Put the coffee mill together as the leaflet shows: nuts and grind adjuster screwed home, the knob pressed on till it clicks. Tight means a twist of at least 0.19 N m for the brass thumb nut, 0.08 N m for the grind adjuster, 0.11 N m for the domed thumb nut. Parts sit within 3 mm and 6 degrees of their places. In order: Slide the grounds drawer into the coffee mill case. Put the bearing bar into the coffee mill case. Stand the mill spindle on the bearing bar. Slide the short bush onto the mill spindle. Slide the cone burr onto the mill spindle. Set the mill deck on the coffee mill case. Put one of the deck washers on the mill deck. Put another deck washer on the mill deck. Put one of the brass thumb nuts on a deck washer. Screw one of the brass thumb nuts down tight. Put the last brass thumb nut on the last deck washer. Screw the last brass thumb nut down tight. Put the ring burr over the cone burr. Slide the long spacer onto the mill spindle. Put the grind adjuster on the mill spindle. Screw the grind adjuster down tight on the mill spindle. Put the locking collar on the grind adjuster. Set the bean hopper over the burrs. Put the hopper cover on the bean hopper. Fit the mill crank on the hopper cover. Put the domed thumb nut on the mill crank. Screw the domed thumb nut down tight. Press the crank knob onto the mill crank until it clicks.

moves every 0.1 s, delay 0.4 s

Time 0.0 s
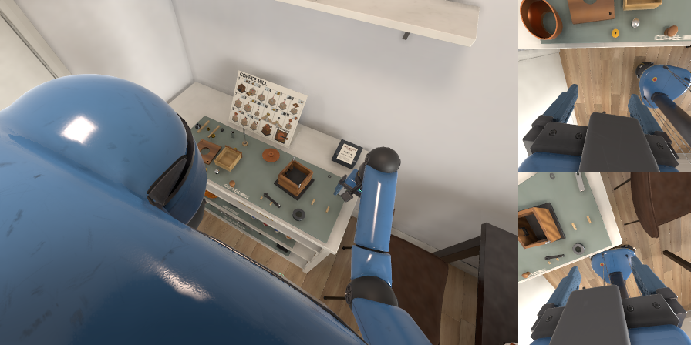C557 R578670332500600500574500433094e561635257 L406688390500600500574500433094e445637321

hold
L506497499501500499500
L515494497502500498500
L530488495504501496500
L547481492507502494500
L558477491508502493500
L562475490508502491500
L564474490508502491500
L564475490509502491500
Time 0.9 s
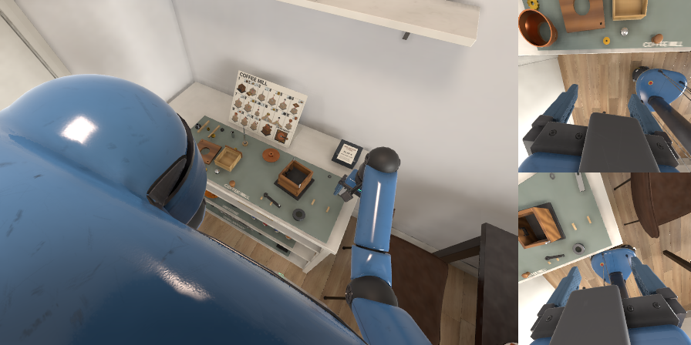C557 R578670332500600500574500433094e561635257 L419683388506600507573501432094e451642314

L563475490509502490500
L564474489508502490500
L565474489508502490500
L564474490508502490500
L561474490508502490500
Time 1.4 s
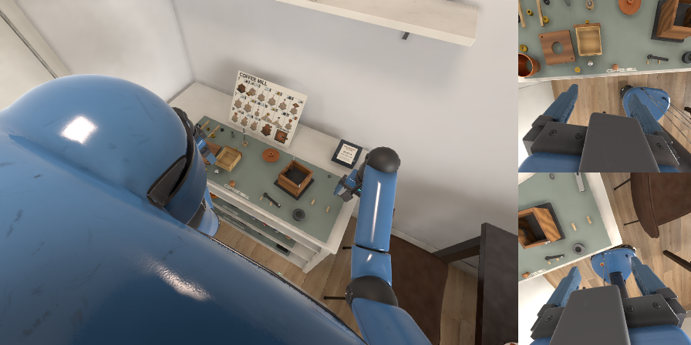C557 R578670332500600500574500433094e561635257 L454669383521595523571501429094e462649301

L558475491508502491500
L546481493506501492500
L530487495504501494500
L516493497
hold
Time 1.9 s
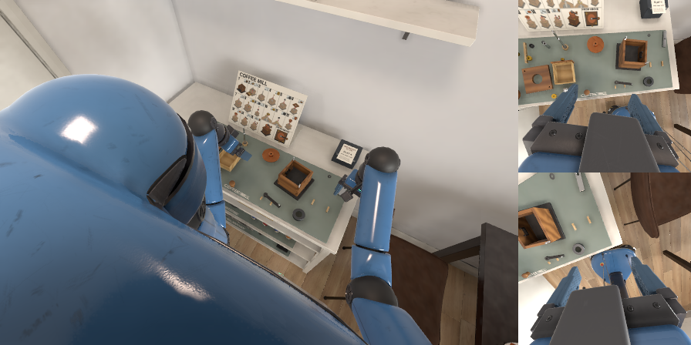C557 R578670332500600500574500433094e561635257 L488655377537585536569501427094e469651291

hold
hold
B501503501
B504509503
B508518506
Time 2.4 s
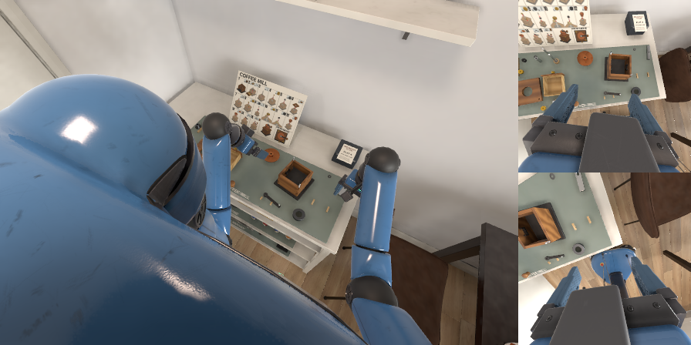C557 R578670332500600500574500433094e561635257 L497651376542582539568500427094e470651289

B512528510
B515537513
B518544515
B521550517
B523555519
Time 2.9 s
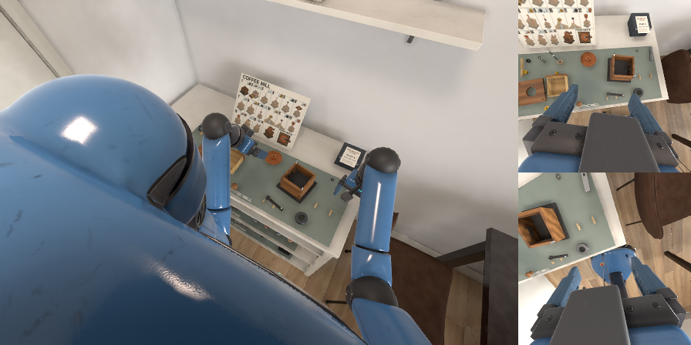C557 R577670333500600501574501433094e560635260 L496651377542582539568501427094e468651291

B524558520
B525560521
B525560521
B524559521
B523557520
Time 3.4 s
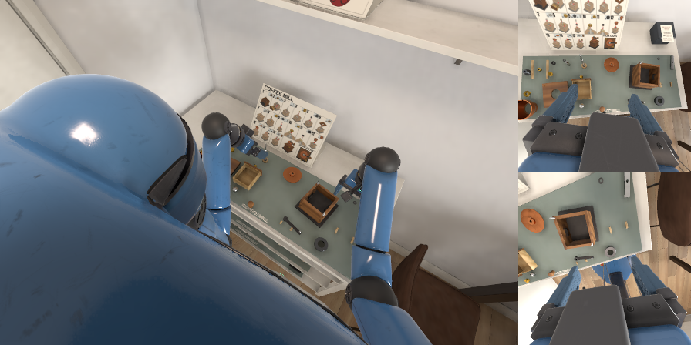C557 R578670332500600500574500433094e560635257 L497651376542582539568500427094e469651289

B522554519
B520549517
B518542515
B515535512
B511527509
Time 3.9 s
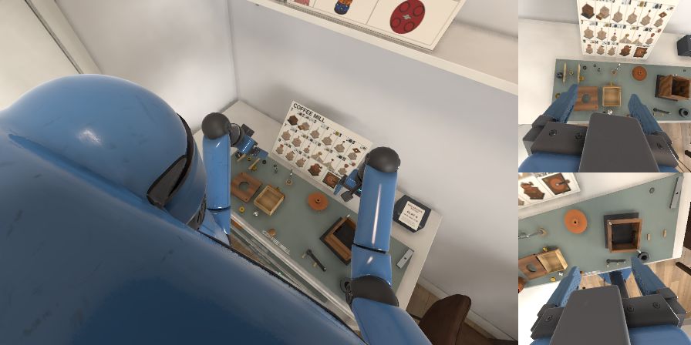C557 R578670331500600500574500433094e561635256 L497652376542582539568500427094e470651288

B507517506
B504508503
hold
hold
hold
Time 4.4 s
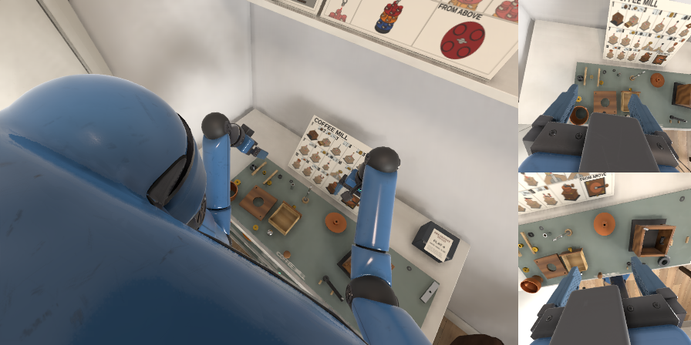C557 R578670331500600499574499433094e562635255 L497652375542582538568500427094e471651287

hold
hold
hold
hold
hold
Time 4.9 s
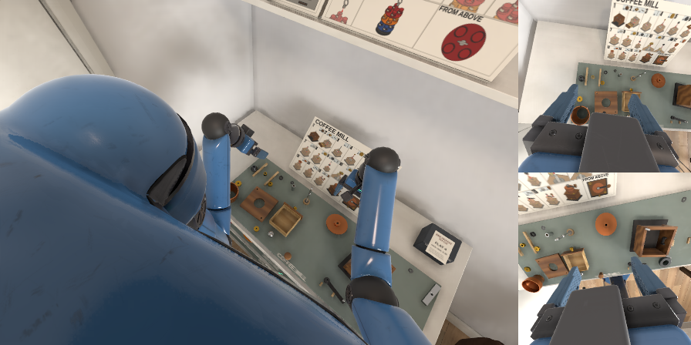C557 R578670332500600500574500433094e560635258 L497651376542582539568500427094e469651290

hold
R498500501500493500460
R494502504500484500460
R489504508500472500460
R484505510500461500500
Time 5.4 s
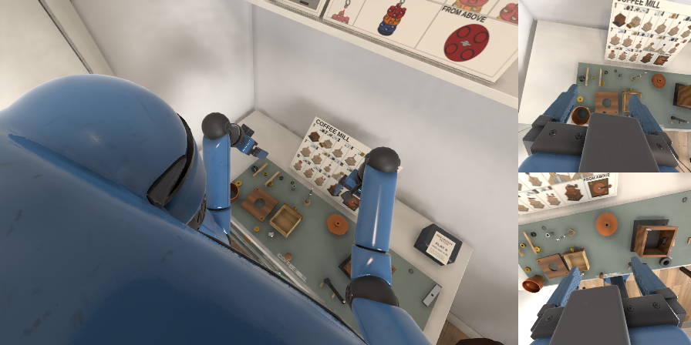C557 R578670332500600500574500433094e561635257 L497651376542582539568500427094e470651289

R482506511500455500460
R482506511500453500460
R482506511500452500471
R482506512501452500500
R482506512500452500500
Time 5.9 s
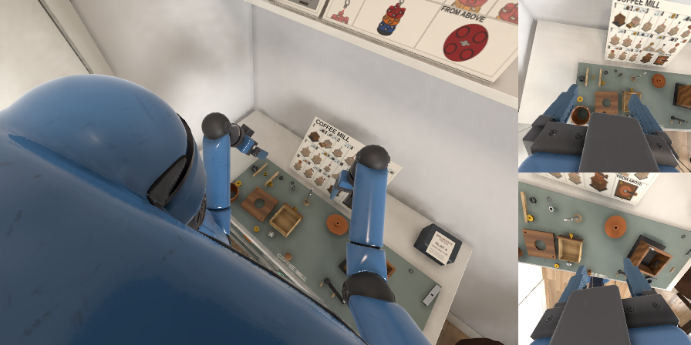C557 R571672336500600500599500487054e558633260 L497651376542582539568500427094e470651289

R482506512500452500500
R481506512500452500500
R482507512501452500500
R482506512501451500500
R482506512500451500500
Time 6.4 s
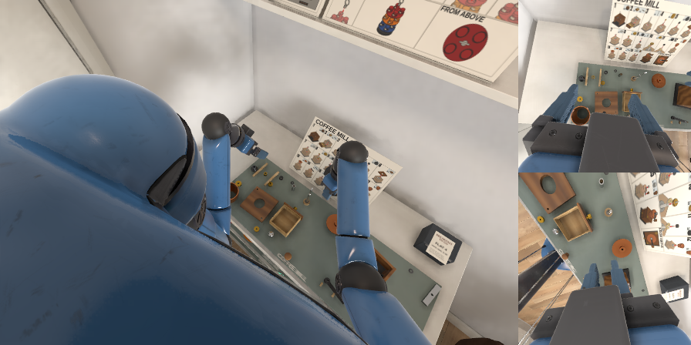C557 R562676342500600500576500565025e555631263 L497651376542582539568500427094e470651289

R482506512500452500500
R482506512500452500500
R483506511500455500500
R485505510501460500500
R489503507501470500500
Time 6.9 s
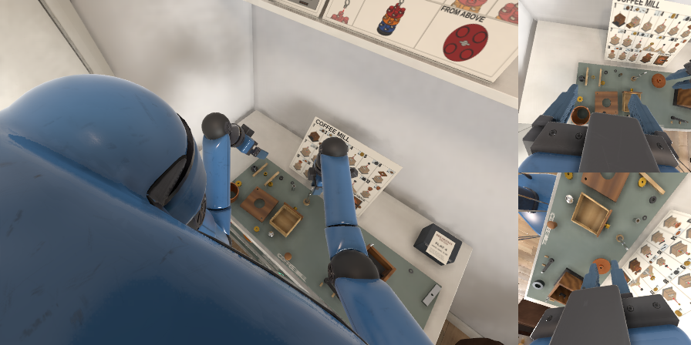C557 R552680349500600500492500600025e551626269 L497651376542582539568500427094e470651289

R493501504500482500500
R497500502500492501500
hold
hold
hold
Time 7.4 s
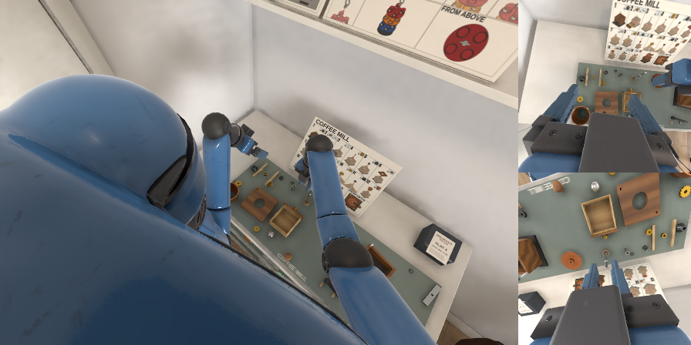C557 R544682354501600500427501568025e546620274 L497651376542582539568500427094e470651289

R500501500 L500501500
R500505500e500506499 L500505500e500505500
R500511500e500513499 L500511499e500512500
R500517499e500519499 L500516499e500518501
R500521500e500521500 L500521500e500520500
R500525500e500521500 L500525501e500521497
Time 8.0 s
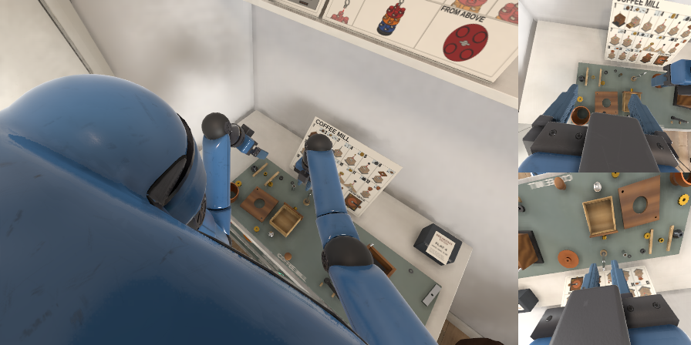C557 R543683355500600500425500567025e547621275 L497652376542582539568500427094e470652289

R500524500e500520500 L500524500e500520497
R500521500e500520500 L500521499e500520499
R500520500e500521500 L500521499e500521499
R500520499e500521500 L500521500e500521500
R500521499e500521499 L500520500e500520500
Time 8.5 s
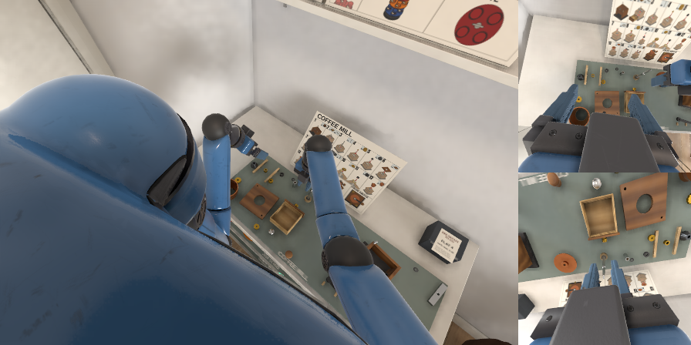C557 R543684354500600500425500567025e546621274 L497653376542582539568500427094e469652288

R500521500e500520500 L500520500e500520500
R500520500e500520500 L500520500e500520500
R500519500e500520500 L500519500e500520500
R500518500e500520500 L500518500e500520501
R500519500e500521500 L500519499e500520500
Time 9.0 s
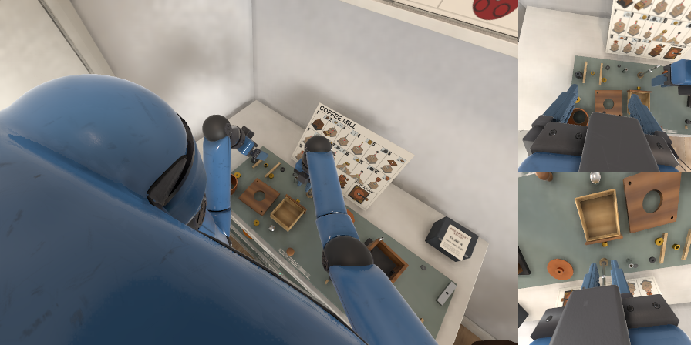C557 R543685354500600500425500567025e547621275 L497653376542582539568500427094e470652288

R500519500e500521500 L500519499e500520500
R500519500e500521499 L500519500e500520501
R500519500e500521500 L500519500e500520501
R500517499e500521499 L500517500e500520502
R500512500e500519499 L500512500e500518504
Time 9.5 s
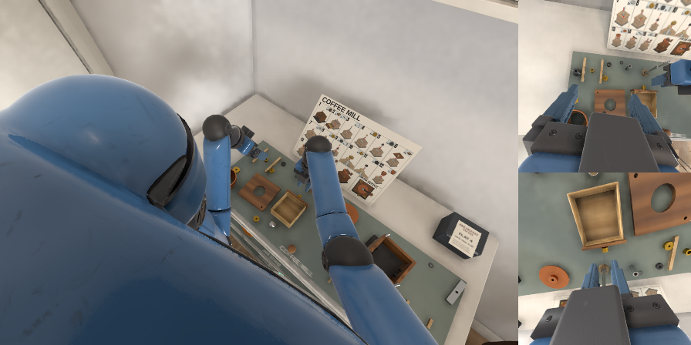C557 R543684354500600500425500567025e547621275 L497653376542582539568500427094e470652288

R500507500e500511500 L500506500e500510503
hold
hold
L499501499
hold
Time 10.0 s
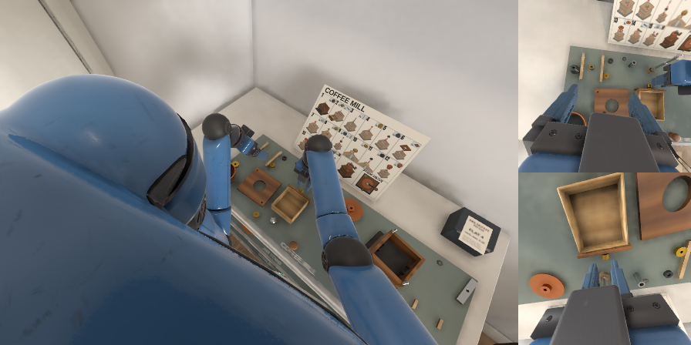C557 R543683354500600500425500567025e547620274 L497651376542582539568500427094e470651289

hold
R499504500500499499500
R498508500
R498513501
R498517500
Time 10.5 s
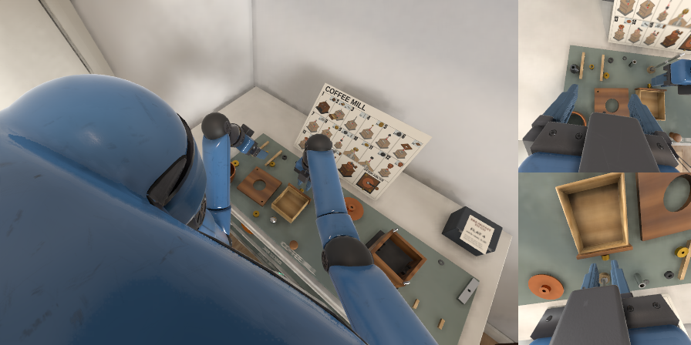C557 R543683354500600500425500567025e547620275 L497651376542582539568500427094e470651289

R499517500
R500516500
R500514500
R500510500
R500505500
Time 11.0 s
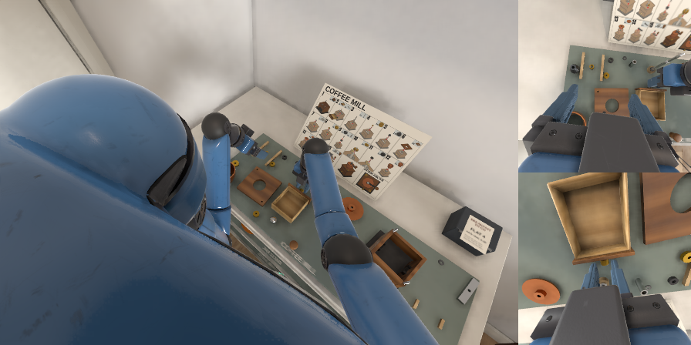C557 R543688354501600500425501566025e546619275 L497651376542582539568500427094e470651289

hold
hold
R500499500500500500483
hold
hold
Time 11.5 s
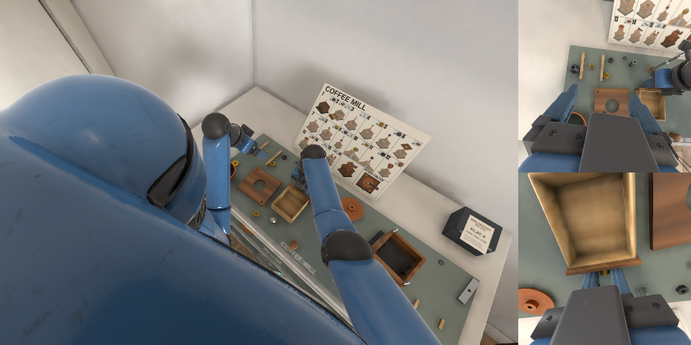C557 R543695355501600500425501566025e546617277 L497651376542582539568500427094e470651289

hold
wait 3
R500497500
R500493500
R500489500
R500487499
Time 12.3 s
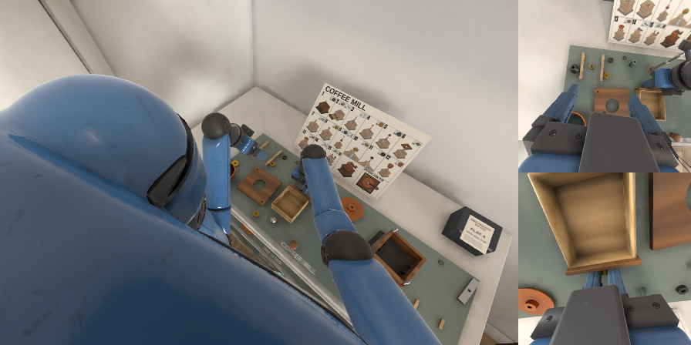C557 R543695355501600500425501566017e546617277 L497651376542582539568500427094e470651289

R500488499
R500492499
R500496500
hold
hold
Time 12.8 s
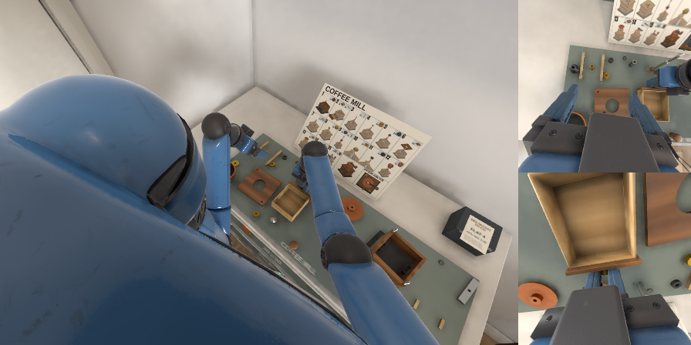C557 R543690355501600500425500566017e546619276 L497651376542582539568500427094e470651289

hold
R499493500
R499486500
R500479499
R500474499
R500478499
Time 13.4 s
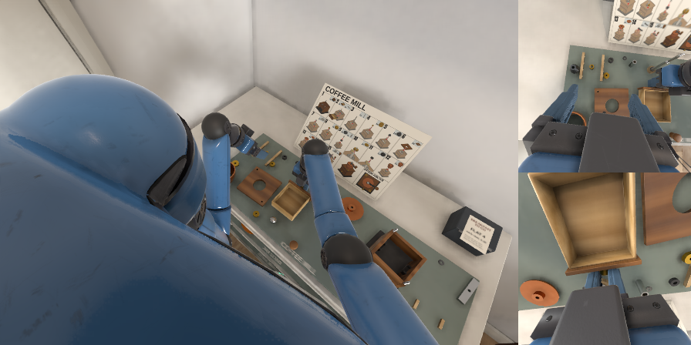C557 R543688355501600500425501566017e546619275 L497651376542582539568500427094e470651289

R500486500
R500493500
hold
hold
hold
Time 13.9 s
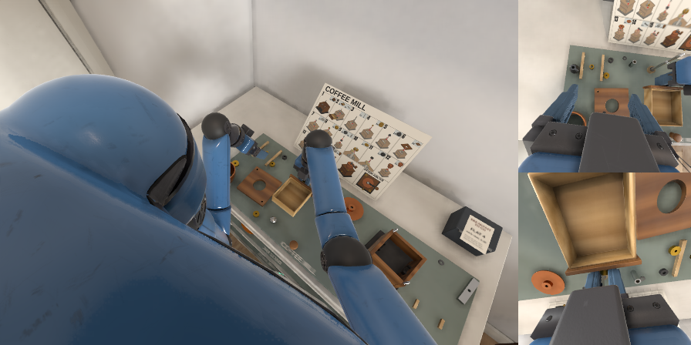C557 R543677355501600500425500566017e546620275 L497651376542582539568500427094e470651289

B501492500
B502481500
B502477501
B502485500
hold
hold
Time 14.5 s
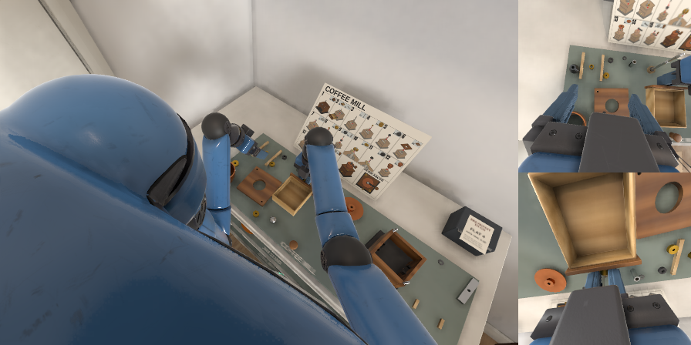C557 R543676354501600500425501566017e549620273 L497652375542582539568499427094e472651287

L494503505
hold
hold
hold
hold
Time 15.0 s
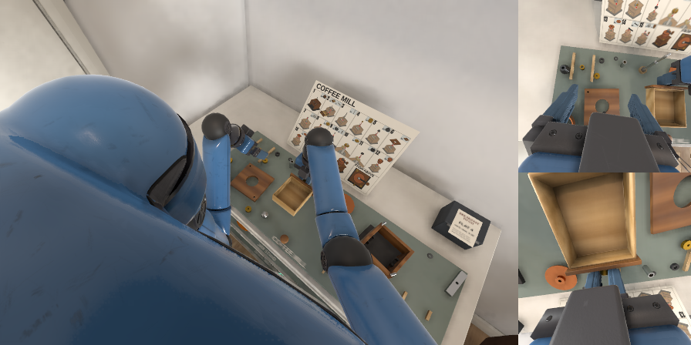C557 R543676355501600500425500566017e546620275 L497651376542582539568500427094e469651289

hold
hold
R500499500
R508497497
R519494493500501500500
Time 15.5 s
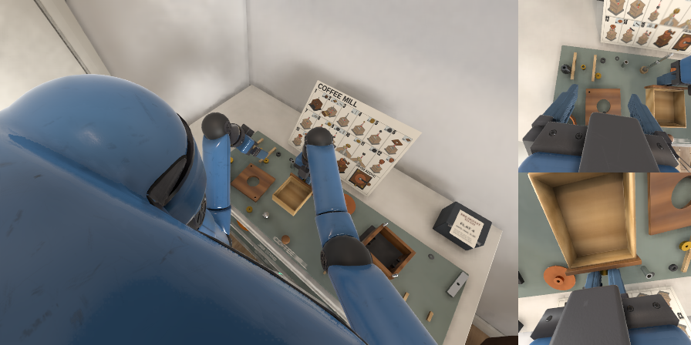C557 R542676355500600500425500566017e545620275 L496651376542582539568500427094e469651290

R534490489500502500500
R547486485500503500500
R554484483499503500500
R557482482499503500500
R559482481500503500500
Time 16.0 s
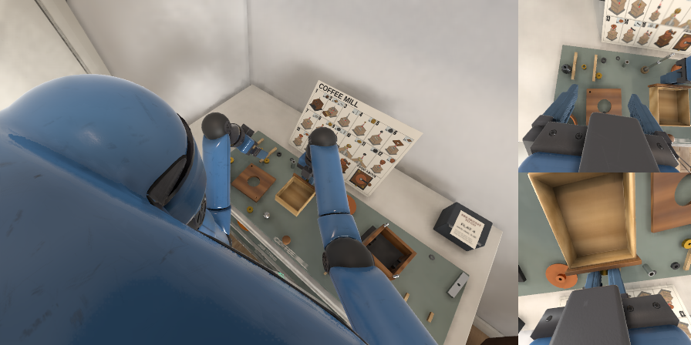C557 R548674353501600500425501567017e550623272 L497651376542582539568500427094e470651289

R559483481500503500500
R558485481499504500500
R559487481499504500500
R559491481500503499500
R560494482500503499500
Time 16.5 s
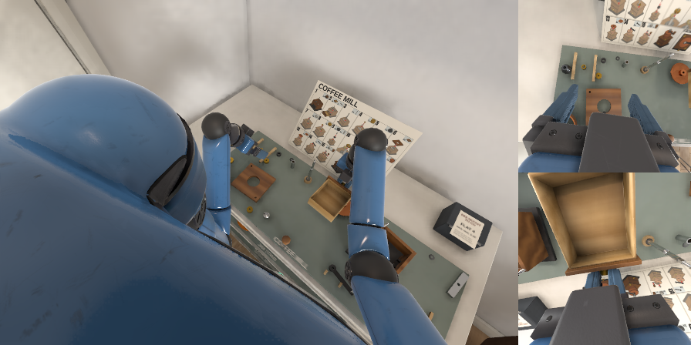C557 R580665343500600501429500571017e564626267 L497651376542582539568500427094e470651289

R560496481500503500500
R559498481500503500500
R556500482500503499500
R549502484500503499500
R535509489
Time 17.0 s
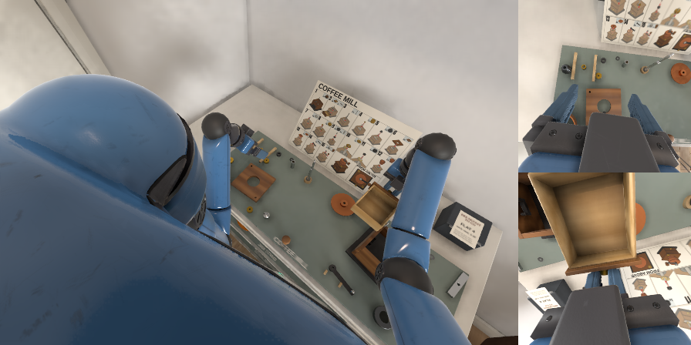C557 R613660333501600500434501575017e580623264 L497651376542582539568500427094e470651289

R521518494500501500500
R509528497
R501536499
R499538500
R500534501
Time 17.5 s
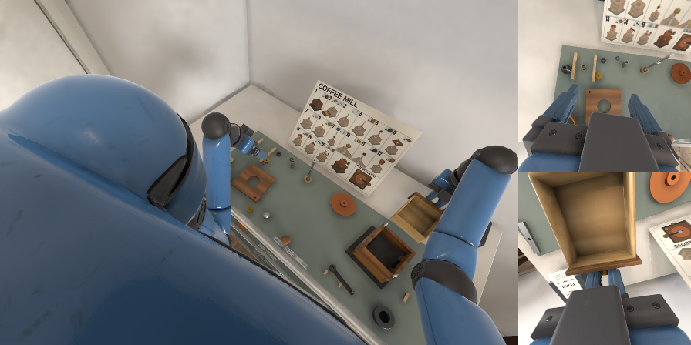C557 R639663325501600500438501578017e591618262 L497651376542582539568500427094e469651289

R500524500
R499514500
R499506500
hold
hold
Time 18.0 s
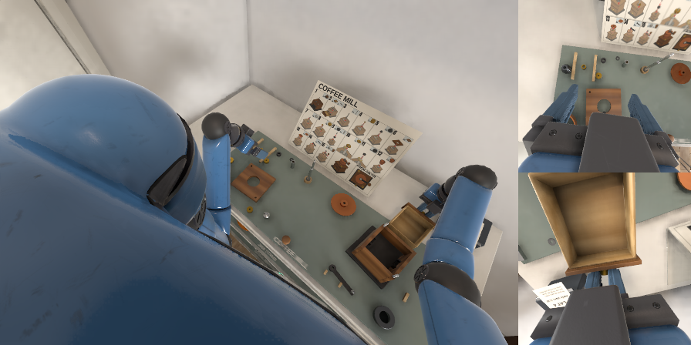C557 R640681324501600500438501578017e591619261 L497651376542582539568500427094e470651289

hold
hold
R500499499
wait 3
R500502499
R500506499
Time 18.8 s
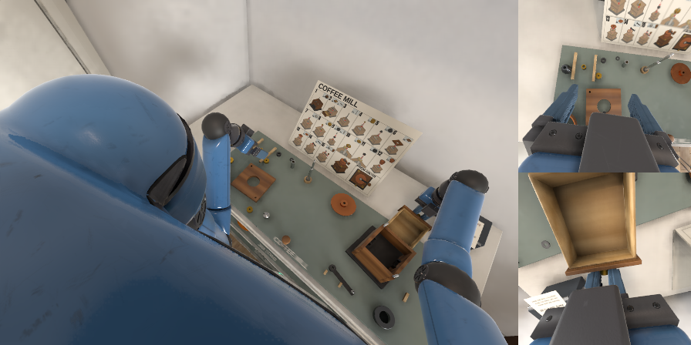C557 R640685324501600500438501578017e591619261 L497651376542582539568500427094e470651289

R499511499
R498514498
R497511497
R496506497
R494502496
R493500494
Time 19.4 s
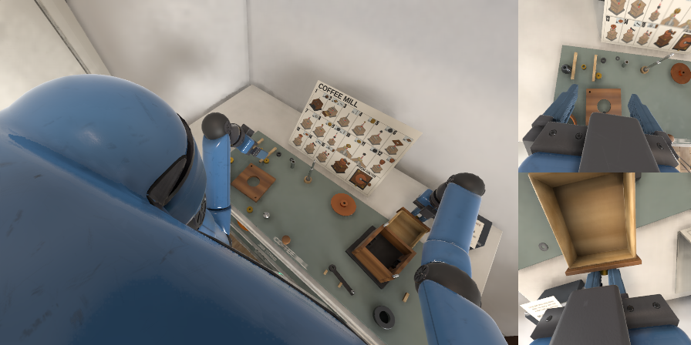C557 R640689324501600500438501578017e591619261 L497651376542582539568500427094e470651289

R493499494
R492500494499500501500
R489500492
R485500489
R482500486
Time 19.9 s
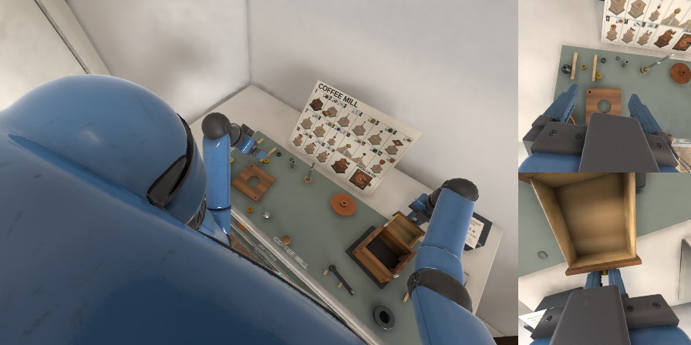C557 R637691321501600500438501578017e588624258 L497651376542582539568500427094e470651289

R479499484
R478499483
R479500483
R481501485
R483500487
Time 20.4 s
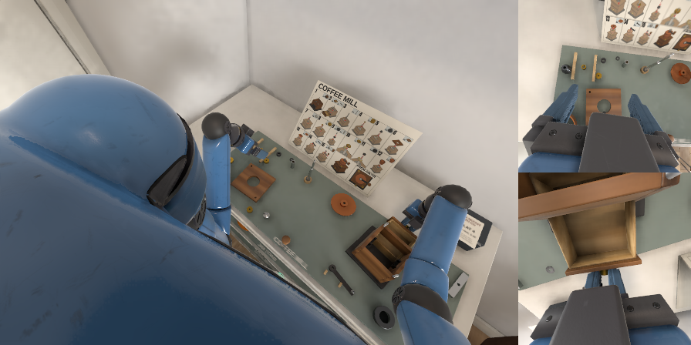C557 R628691315500600500438501578017e581633250 L497651376542582539568500427094e470651289

R487500491
R492500494
R495500496
R497500497
hold
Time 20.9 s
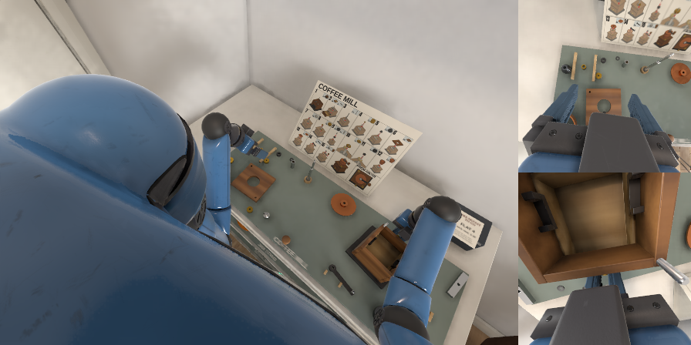C557 R618691307500600499438501578017e573641242 L497651376542582539568500427094e470651289

hold
R499500499500500500513
hold
hold
hold
R500500500
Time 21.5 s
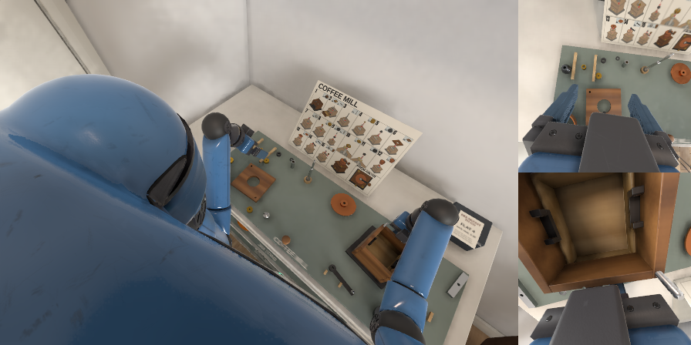C557 R617691306500600499438501579017e572641240 L497651376542582539568500427094e469651289

hold
R501499501
R502497501501500499500
R502489502502500498500
R502476502504500497500
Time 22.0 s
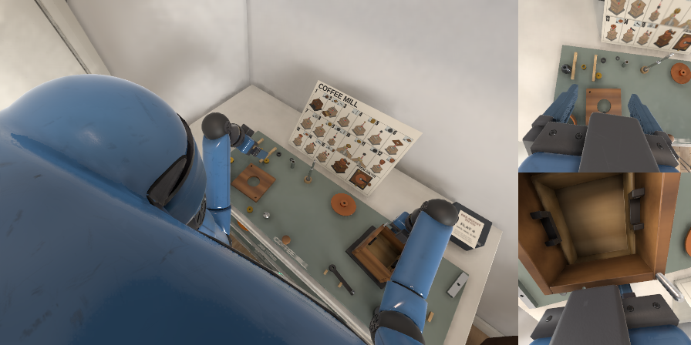C557 R617691306500600499438501579030e572642240 L497651376542582539568500427094e470651289

R502462502505501497500
R502452501504501497500
R504451499505507497504
R509459496508516497500
R514473491508526498500
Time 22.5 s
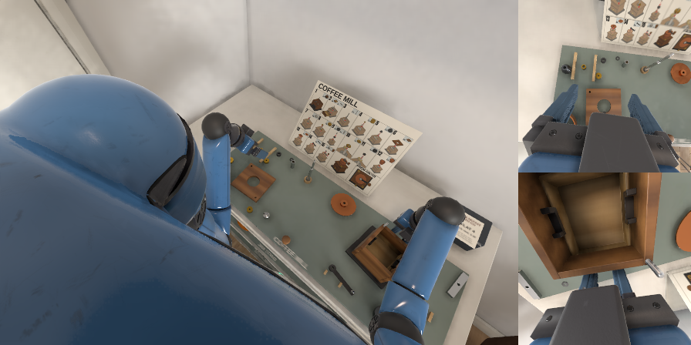C557 R618681307504600505439499579030e572642240 L497651376542582539568500427094e470651289

R518487485507537502500
R521496482506543505500
R522499482505545506500
R523500482504546506500
R522500482504547506500
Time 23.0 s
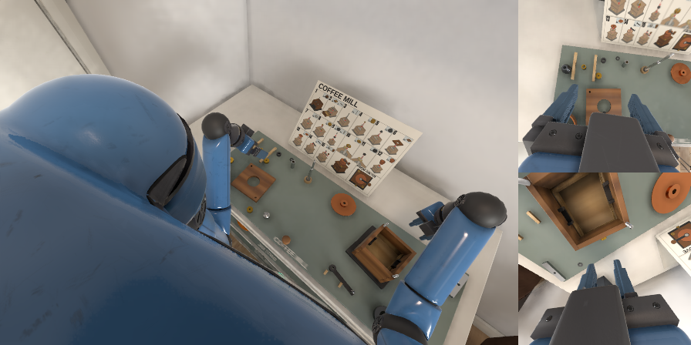C557 R624662303512598514474489596034e574642238 L497651376542582539568500427094e470651289

R521502481504547506500
R521506481503546506500
R522512480501547508500
R521518480499547509500
R520522481498547509500
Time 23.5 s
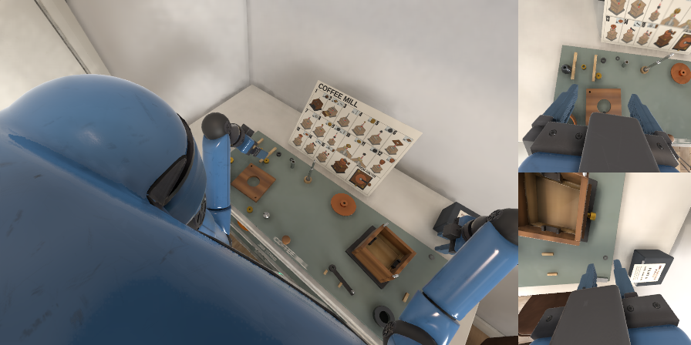C557 R635662294512598513552483583034e578642236 L497651376542582539568500427094e470651289

R520525481498547507500
R521526480498547505500
R521526480498547504500
R520525482499545502500
R519523484499542500500
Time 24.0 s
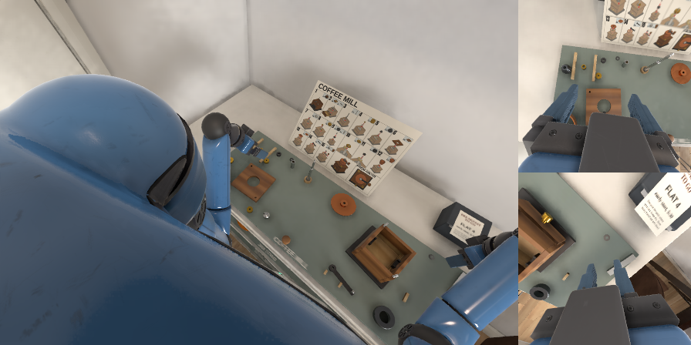C557 R648673282504600503600496500034e586639234 L497651376542582539568500427094e469651289

R516518487500534500500
R510511491500523500500
R505506495500512499500
R502502498500504499500
hold
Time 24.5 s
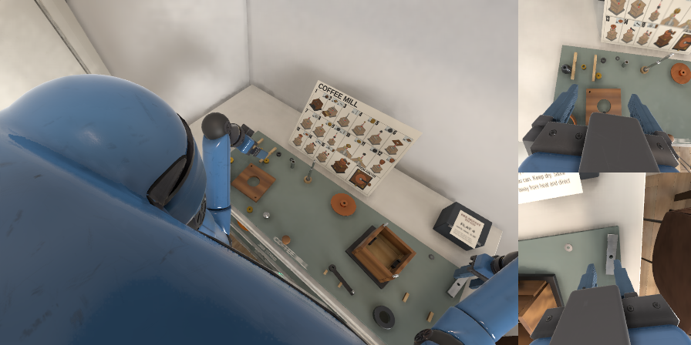C557 R659687272500600500568500427034e591637231 L497651376542582539568500427094e469651289

hold
R500504500
R499509500
R499514500
R500517500501500500500
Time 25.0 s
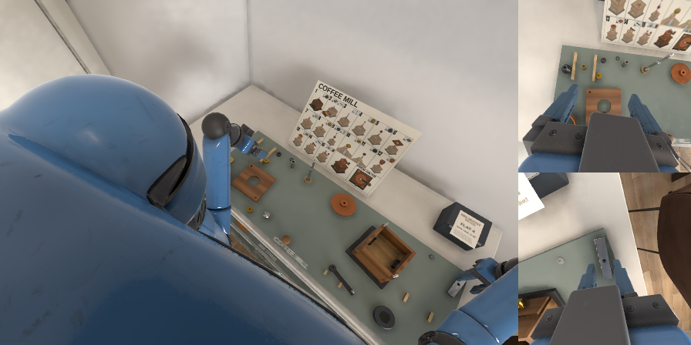C557 R661688271501600500560499420034e592637231 L497651376542582539568500427094e470651289

R500515500
R500510500
R499505500500500500500
hold
R500499500
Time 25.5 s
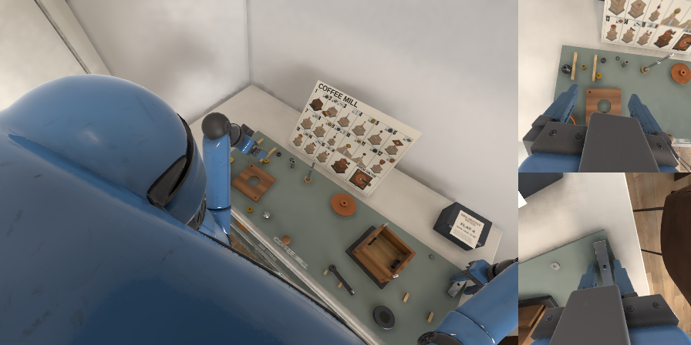C557 R660696271500600500560500420034e591637231 L497651376542582539568500427094e470651289

R500499500500500500480
hold
hold
hold
hold
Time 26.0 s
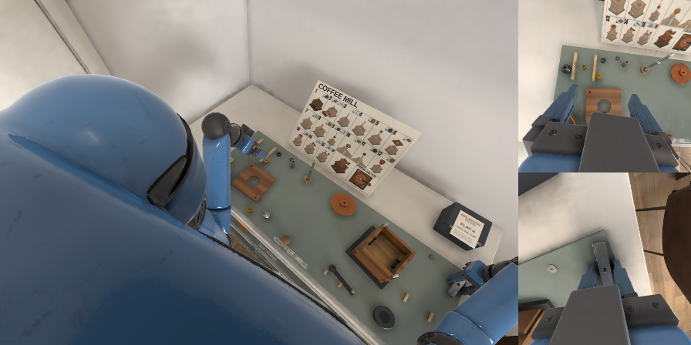C557 R660697271500600500560500420034e591637231 L497651376542582539568500427094e470651289

hold
R500499500
R500496500
R500493500
R500489500
R500486500
R500488500
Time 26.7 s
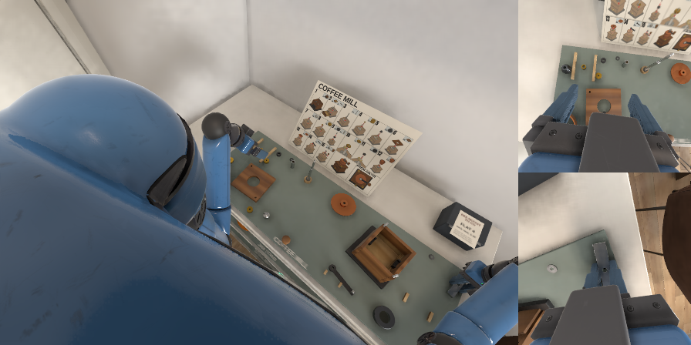C557 R660697271500600500560500420020e591637231 L497651376542582539568500427094e470651289

R500492500
R500496500
hold
hold
hold
